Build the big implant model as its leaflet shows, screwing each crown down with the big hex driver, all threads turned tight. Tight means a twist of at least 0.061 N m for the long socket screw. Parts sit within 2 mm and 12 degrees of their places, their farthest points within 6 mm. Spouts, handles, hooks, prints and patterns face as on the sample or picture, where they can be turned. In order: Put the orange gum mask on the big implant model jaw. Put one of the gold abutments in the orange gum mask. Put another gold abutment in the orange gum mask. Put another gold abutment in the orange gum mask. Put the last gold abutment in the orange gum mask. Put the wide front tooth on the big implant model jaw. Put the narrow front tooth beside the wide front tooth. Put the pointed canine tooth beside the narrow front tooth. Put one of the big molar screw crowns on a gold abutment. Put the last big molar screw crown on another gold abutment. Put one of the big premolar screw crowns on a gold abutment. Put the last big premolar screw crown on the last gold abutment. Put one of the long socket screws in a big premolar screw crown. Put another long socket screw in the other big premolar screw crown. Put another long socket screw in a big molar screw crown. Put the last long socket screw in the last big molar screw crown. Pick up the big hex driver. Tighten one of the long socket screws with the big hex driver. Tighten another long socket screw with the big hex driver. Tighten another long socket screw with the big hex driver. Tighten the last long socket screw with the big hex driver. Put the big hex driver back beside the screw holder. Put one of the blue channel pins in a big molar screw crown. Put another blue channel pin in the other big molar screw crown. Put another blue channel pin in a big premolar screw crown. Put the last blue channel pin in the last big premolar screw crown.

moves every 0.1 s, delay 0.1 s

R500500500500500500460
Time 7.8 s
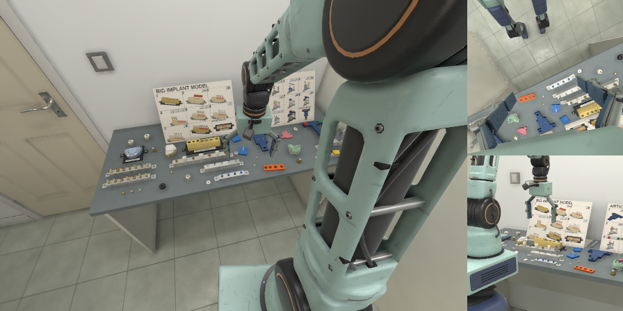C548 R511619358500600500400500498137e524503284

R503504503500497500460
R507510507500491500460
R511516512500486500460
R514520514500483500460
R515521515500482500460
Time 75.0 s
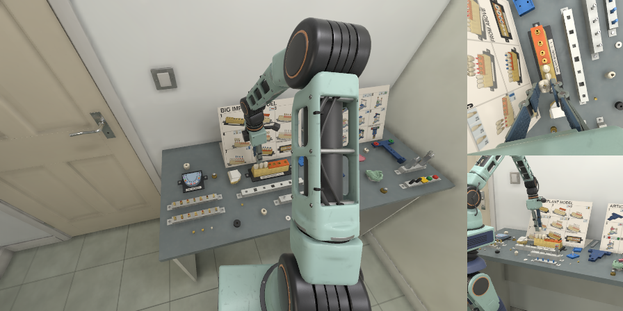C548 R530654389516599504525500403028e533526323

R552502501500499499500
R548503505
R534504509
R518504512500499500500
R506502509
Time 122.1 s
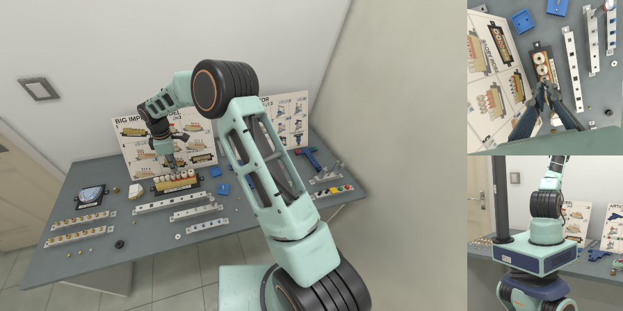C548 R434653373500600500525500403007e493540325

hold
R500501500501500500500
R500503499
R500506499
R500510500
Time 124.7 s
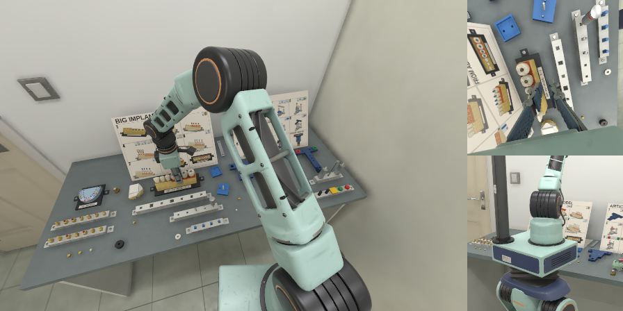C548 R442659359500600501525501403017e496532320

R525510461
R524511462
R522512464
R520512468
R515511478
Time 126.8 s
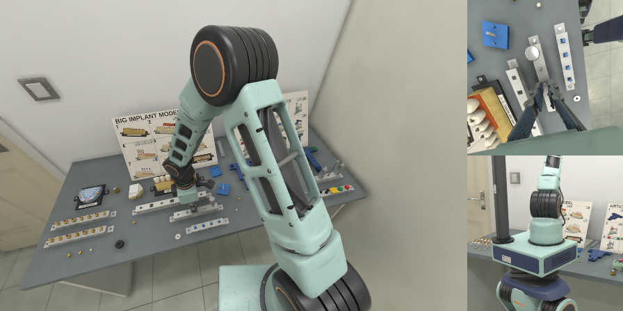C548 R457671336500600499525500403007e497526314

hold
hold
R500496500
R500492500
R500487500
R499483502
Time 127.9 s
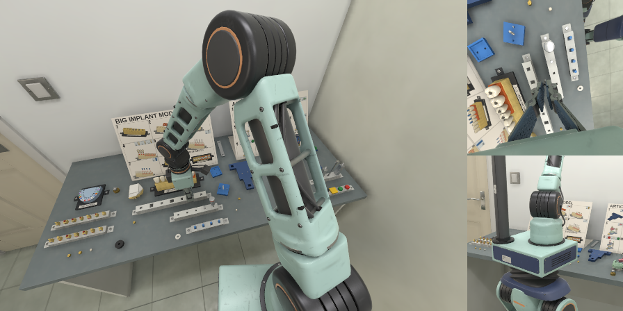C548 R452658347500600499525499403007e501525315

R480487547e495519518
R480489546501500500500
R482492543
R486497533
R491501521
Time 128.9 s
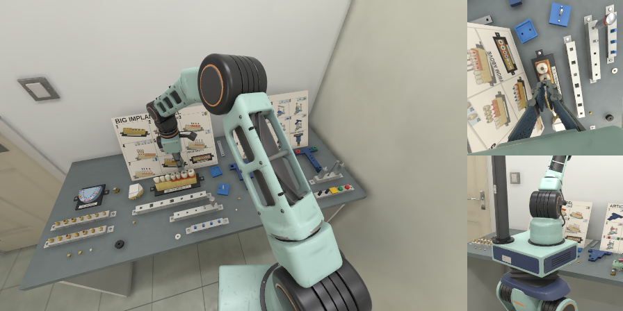C548 R440653375500600500525500403007e496538325

R500503499
R500506499501500501500
R500510499
R501512500
R500512500
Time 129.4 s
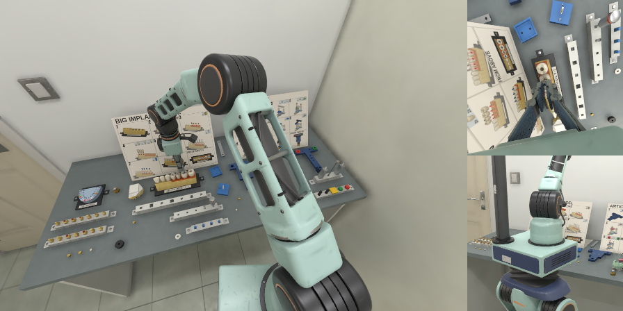C548 R440656375499600501525501403007e496539326

R499511500
R500510500
R500506500
hold
hold
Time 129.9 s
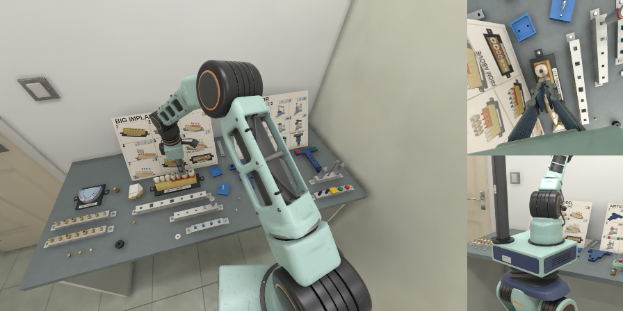C548 R440661375499600501525501403007e495541327

R500500500500500500510
hold
hold
hold
hold
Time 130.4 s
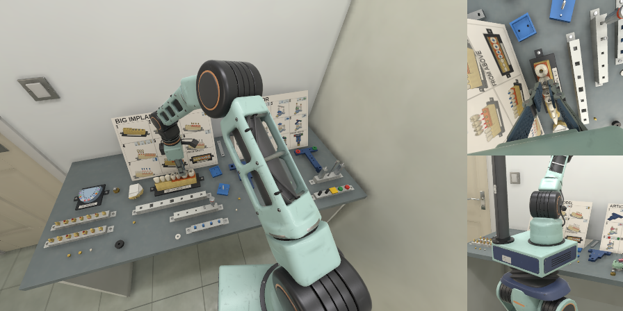C548 R440660375499600501525501403017e495541327

hold
R500497500
R501494499
R505493494
R510494486
R516498476
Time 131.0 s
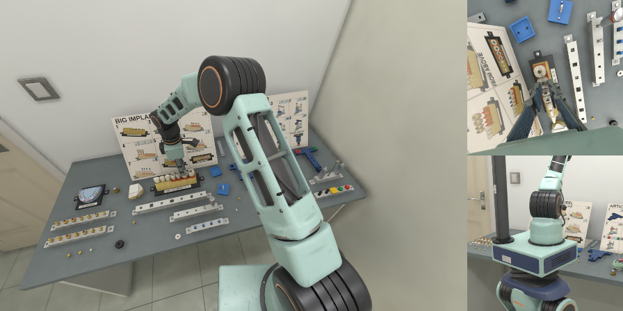C548 R442658372499600501525501403017e497537324

R522502467
R526506463
R527508462499500499500
R527510462
R527511463
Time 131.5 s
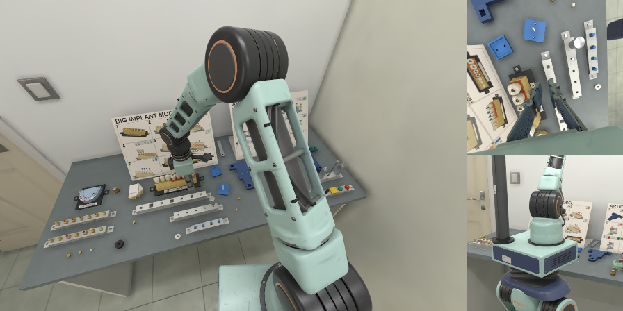C548 R456661352499600501525501403017e502526316

R525512465
R521513468
R515511477
R510509486
R504505494499500500500
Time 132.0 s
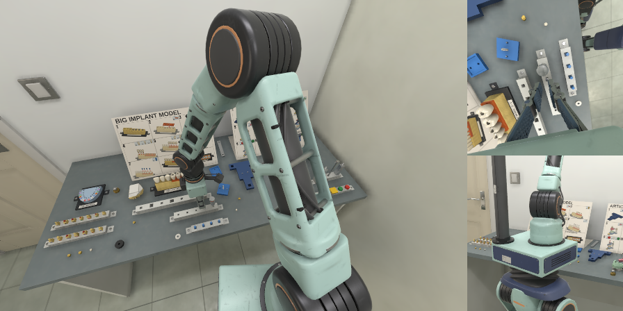C548 R465667338500600501525501403017e502522312

hold
hold
hold
hold
R500501500
R501503500
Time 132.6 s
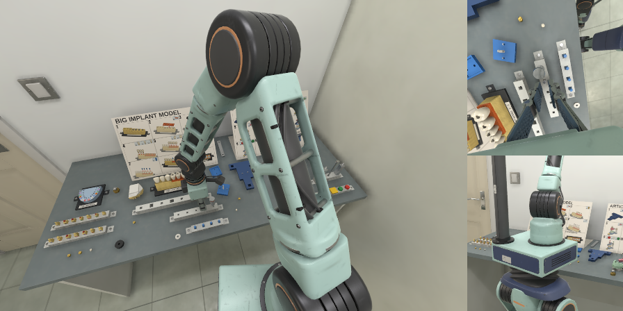C548 R466668338500600500525500403017e502522313

R500507500
R500509500
R500506500
hold
hold
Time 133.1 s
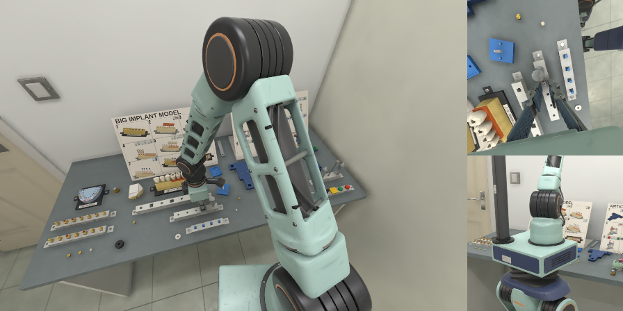C548 R466671338500600500525500403017e501524314

R500500500500500500483
hold
hold
hold
hold
hold
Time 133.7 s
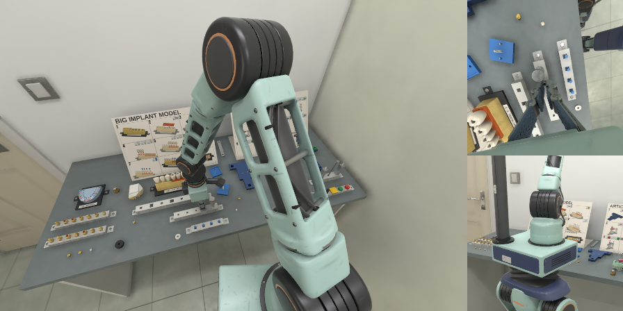C548 R466671338500600500525500403007e501524314

R500497501
R500492501
R500486500
R499483502
R495481511
R489480523
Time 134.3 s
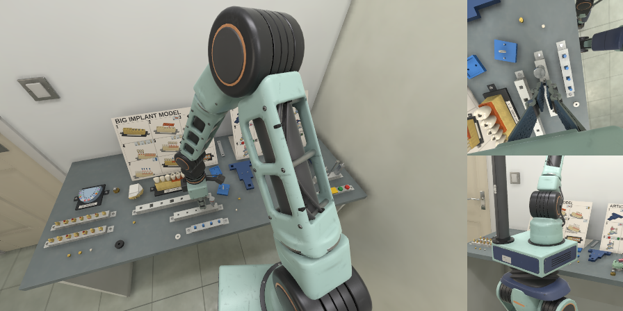C548 R465665339500600500525500403007e505520312

R483481534
R480483542
R478485546
R478487547
R479490546
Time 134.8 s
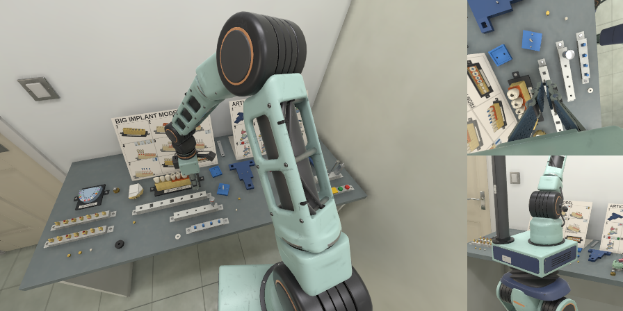C548 R456655359500600499525499403007e505527319

R480492542
R485496532
R490500521
R495501510
hold
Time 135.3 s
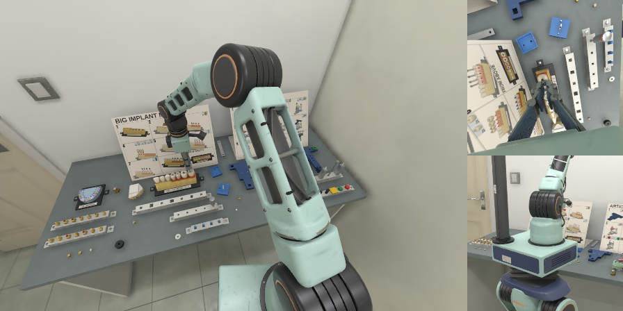C548 R448652377500600499525499403007e501536326

R500500500
hold
R500501500
R500502500498500499500
R500503500497500499500
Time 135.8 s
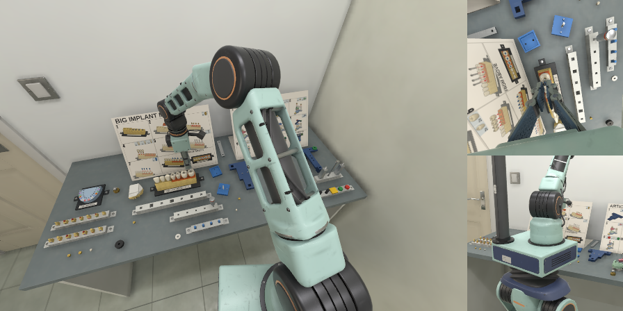C548 R448652377500600500525500403007e501536326

R499505500498500499500
R500507500
R500509500
R500509500
R500509500
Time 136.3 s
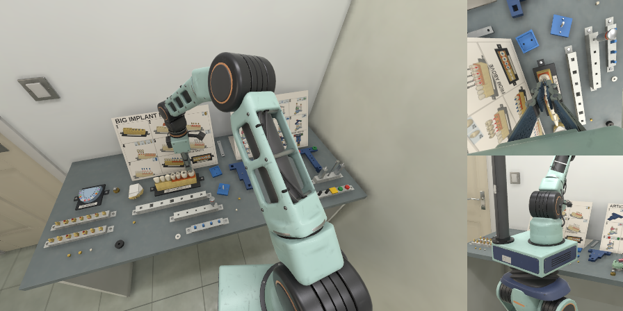C548 R448656377501600497525497403007e500539328

R500509500
R500509500
R500508500
hold
R500501500
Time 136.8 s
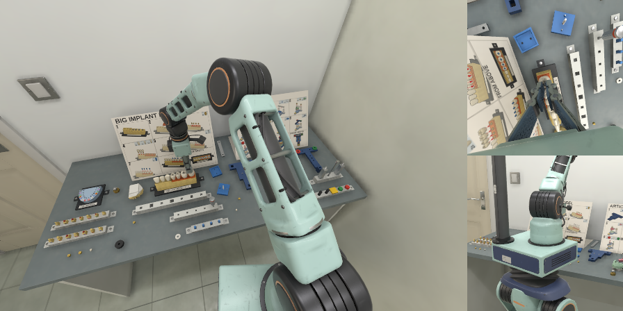C548 R448661377501600497525497403007e499541329

hold
hold
R500500500499500500510
hold
R500500500500500500500
hold
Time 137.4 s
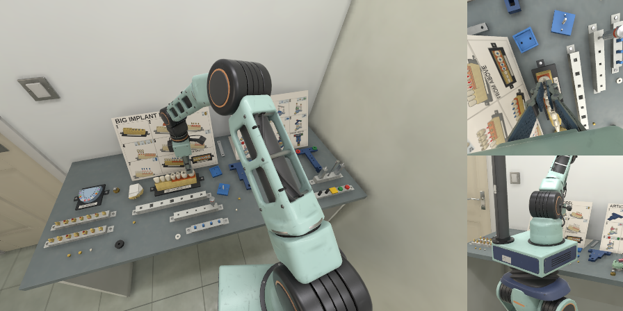C548 R447660377501600496525496403016e499541329

hold
hold
R500498500
R501494499500500500517
R505491494500501500500
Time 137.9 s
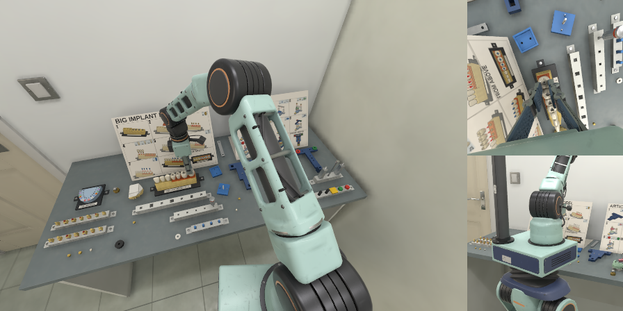C548 R448660377501600497525497403017e499541329

R510489487500503500500
R517490478501505500500
R523491470501506500500
R528493464500507500500
R529495463500508500500
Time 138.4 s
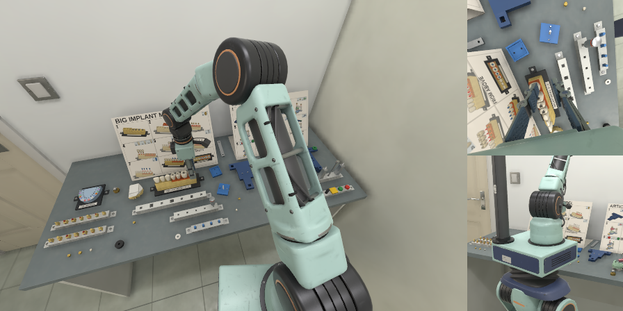C548 R456655366500600498518498402034e506527320

R529497462500508500500
R529498462500508500500
R528499465500508500500
R525501468500507500500
R518503476500504499500
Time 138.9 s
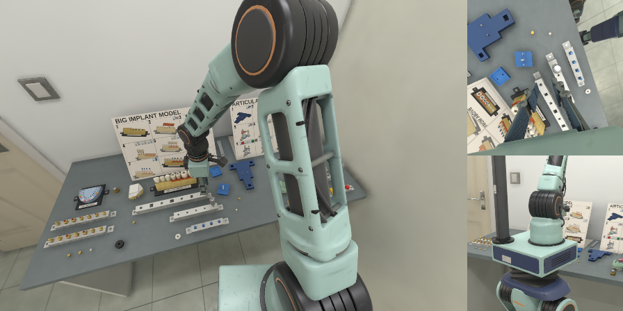C548 R471654346499600500503500400034e512515307

R511504485500503499500
R504504494
R502502498
R500500500
hold
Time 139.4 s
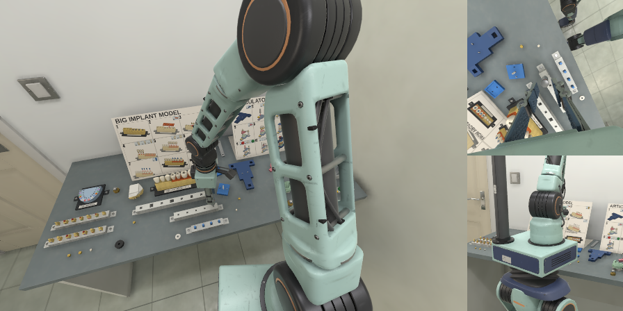C548 R476655340500600500499500400034e512514305

hold
hold
R500502500
R500504500
R500509500
R500514500
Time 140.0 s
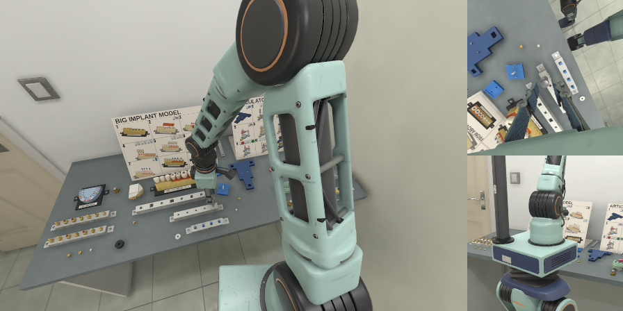C548 R475657340500600500499500400034e511515306

R500517500
R500517500
R500517500
R500516500
R500510500
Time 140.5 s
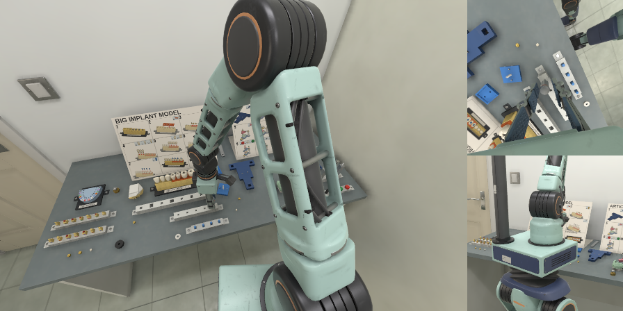C548 R476666340500600500499500400034e507520312

R500503500
hold
R500500500500500500466
R500500500
hold
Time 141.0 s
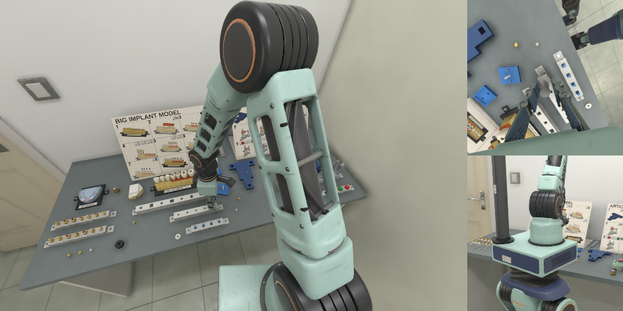C548 R475667340500600500499500400021e507520312

hold
hold
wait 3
R500496500
R500491500
R500484500
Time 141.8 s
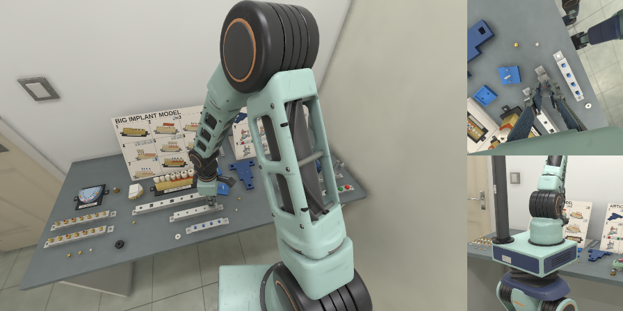C548 R476666340500600500499500400016e508519311

R498480501500499500500
R488479508500495500500
R476480517500490500500
R465482524500486500500
R460486527500484500500
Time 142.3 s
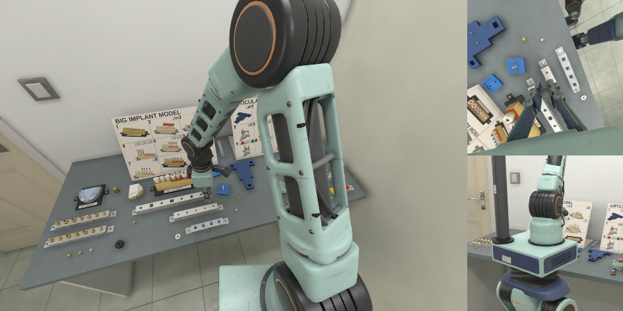C548 R468655345500600500509500400016e509518310

R457488529500483500500
R456489530500483501500
R456490530500483501500
R457491529501483501500
R458493529501483501500
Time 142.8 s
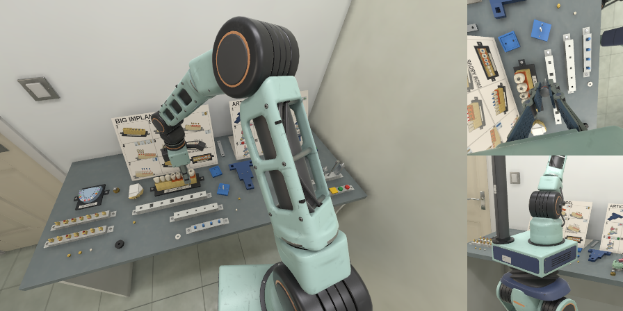C548 R445649361500600499540499409016e501530320

R461495526501484501500
R471498520501488501500
R481500513501490500500
R490501507501482501500
R497501502501474501500
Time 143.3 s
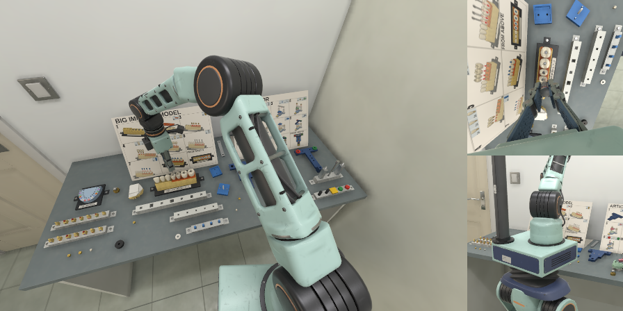C548 R429647372501600499563499423016e494541326

R500500501501473501500
R500500500500477500500
R500500500500487500500
R500500500500495500500
hold
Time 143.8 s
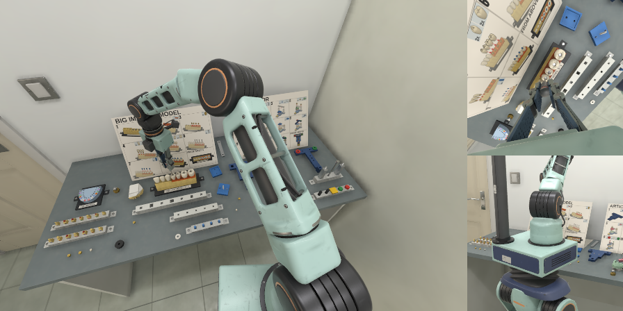C548 R429648372500600500588500452016e496542328

hold
R500503499
R500505499
R500506499499499500500
R500506500
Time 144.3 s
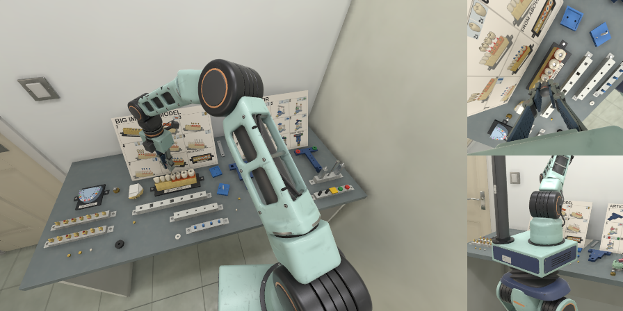C548 R429649372500600500588500452016e496543328

R501506500
R501504500
R500503499
hold
hold
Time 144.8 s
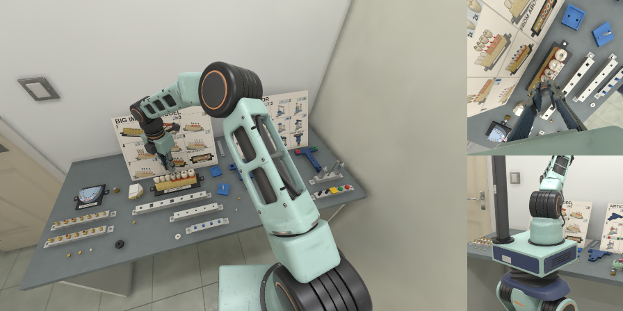C548 R429651372500600500588500453016e495543329

R500501499500513500500
R500501500500527500500
R499501500499540500500
R499501500499549499500
R499501500500553499500
